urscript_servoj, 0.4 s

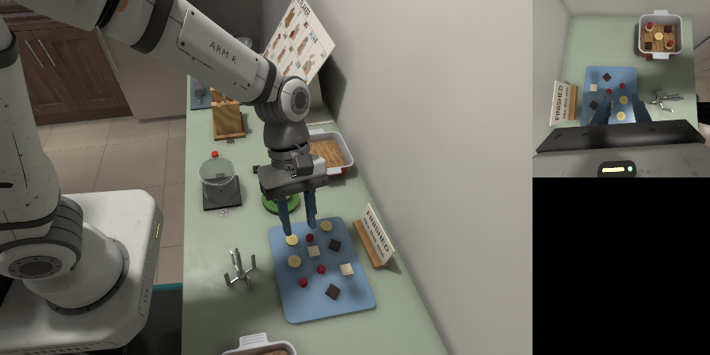R joints -16 13 120 -38 55 -62, 495 5 164, 11 -49 -87, -98 -21 -1, 37. Torso joints 483. Camera 416 -259 626, 5 63 -77, 100 -8 -1
servoj([-0.2718, 0.2333, 2.0912, -0.6594, 0.9578, -1.0866])
rq_move(170)
set_torso([0.483])

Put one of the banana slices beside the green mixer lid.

servoj([-0.2375, 0.2855, 2.0889, -0.6535, 0.9079, -1.0508])
